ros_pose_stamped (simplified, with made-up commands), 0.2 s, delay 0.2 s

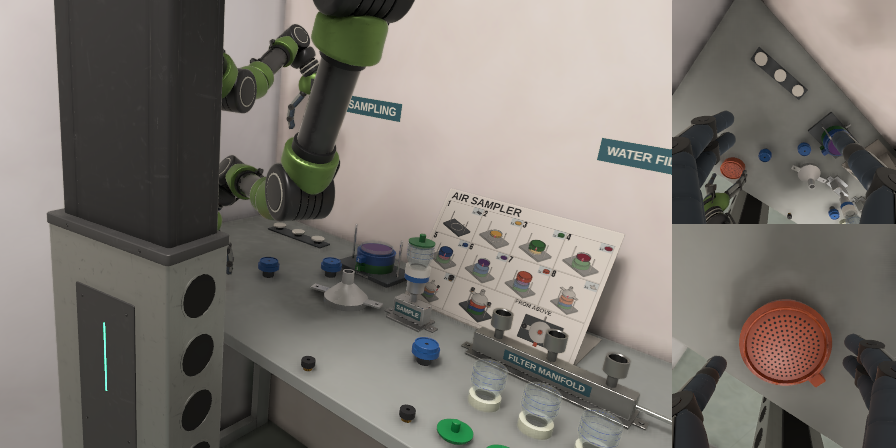R 292 257 54, 0 0 -100, 58 -82 0, 116, tips 0 -67 146, 12 66 147, -12 66 147. L 737 262 357, -1 0 -100, 46 -89 0, 96, tips 0 57 145, 12 -56 147, -12 -56 147. Base. Camera -649 -621 582, 83 46 -30, 51 -86 9
right_pose: {position: {x: 0.2915, y: 0.2572, z: 0.0536}, orientation: {x: -0.953, y: -0.303, z: 0.000, w: 0.002}}
right_gripper: {position: 0.1159}
right_thumb: {thumb_x: 0.0000, thumb_y: -0.0667, thumb_z: 0.1456}
right_index: {index_x: 0.0115, index_y: 0.0663, index_z: 0.1469}
right_middle: {middle_x: -0.0115, middle_y: 0.0663, middle_z: 0.1469}
left_pose: {position: {x: 0.7374, y: 0.2620, z: 0.3572}, orientation: {x: 0.972, y: 0.235, z: -0.005, w: 0.001}}
left_gripper: {position: 0.0964}
left_thumb: {thumb_x: 0.0000, thumb_y: 0.0574, thumb_z: 0.1453}
left_index: {index_x: 0.0115, index_y: -0.0563, index_z: 0.1469}
left_middle: {middle_x: -0.0115, middle_y: -0.0559, middle_z: 0.1470}
base: {forward: 0.0000, left: 0.0000, turn_left: 0.000}

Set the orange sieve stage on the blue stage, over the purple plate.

right_pose: {position: {x: 0.2928, y: 0.2563, z: 0.0222}, orientation: {x: -0.953, y: -0.303, z: 0.001, w: 0.001}}
right_gripper: {position: 0.1040}
right_thumb: {thumb_x: 0.0000, thumb_y: -0.0667, thumb_z: 0.1460}
right_index: {index_x: 0.0115, index_y: 0.0642, index_z: 0.1467}
right_middle: {middle_x: -0.0115, middle_y: 0.0642, middle_z: 0.1467}
left_pose: {position: {x: 0.7466, y: 0.3049, z: 0.3922}, orientation: {x: 0.971, y: 0.237, z: -0.001, w: -0.001}}
left_gripper: {position: 0.0972}
left_thumb: {thumb_x: 0.0000, thumb_y: 0.0582, thumb_z: 0.1452}
left_index: {index_x: 0.0115, index_y: -0.0567, index_z: 0.1469}
base: {forward: -0.0001, left: 0.0001, turn_left: 0.000}
